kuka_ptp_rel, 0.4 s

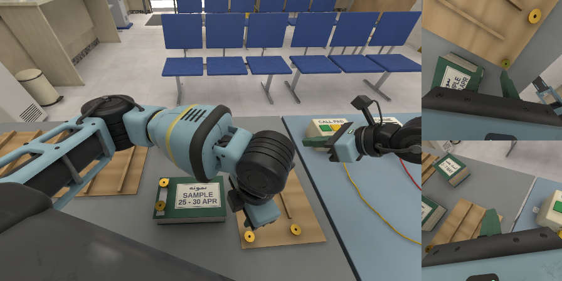R joints 116 52 -97 105 -87 35 -9, 580 -138 141, 39 63 -67, 85 -52 2, 0. L joints 104 13 -85 116 79 -98 49, 355 -6 89, 1 1 -100, -79 -61 -1, 40. Torso joints 403. Base. Head 18 48. Camera 190 24 506, 64 21 -74, 31 -95 0

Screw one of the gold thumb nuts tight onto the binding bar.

R: GRIP(0.1)
L: PTP_REL {A1 -3.17, A2 -4.94, A3 -3.27, A4 -2.17, A5 -4.49, A6 1.24, A7 6.49}
